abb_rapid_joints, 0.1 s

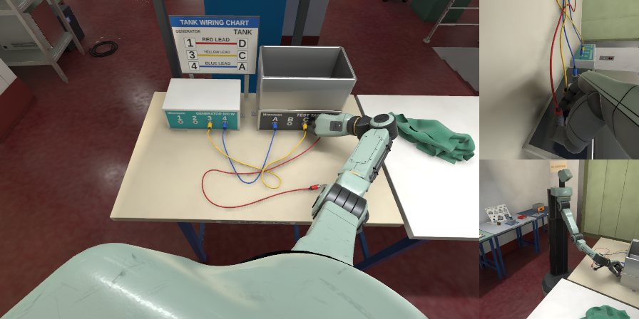R joints -2 46 47 57 -83 -147, 796 211 48, 61 46 -64, -61 79 -3, 2, tips 23 40 128, 24 69 131, 8 53 77, -13 51 67. Torso joints 591. Base. Head 39 55. Camera 85 45 742, 45 37 -81, 63 -78 0
MoveAbsJ [-1.6,46.2,46.9,57.2,-83.5,-146.6], vmax, fine, tool0;
g_MoveTo 2.5;
Set_thumb [23.5,39.7,128.0];
Set_index [24.3,69.2,130.7];
Set_middle [8.3,53.4,76.5];
Set_ring [-13.5,51.2,67.1];
Set_torso [591.5];
Set_base [0.0,0.0,0.0];
Set_head [39.1,54.6];

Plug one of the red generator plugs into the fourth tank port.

MoveAbsJ [-2.0,47.8,43.6,57.3,-82.0,-147.8], vmax, fine, tool0;
g_MoveTo 0.2;
Set_thumb [24.5,58.9,118.3];
Set_index [28.6,49.8,119.0];
Set_middle [8.4,53.4,76.4];
Set_ring [-13.5,51.2,67.0];
Set_base [-0.1,0.0,0.0];
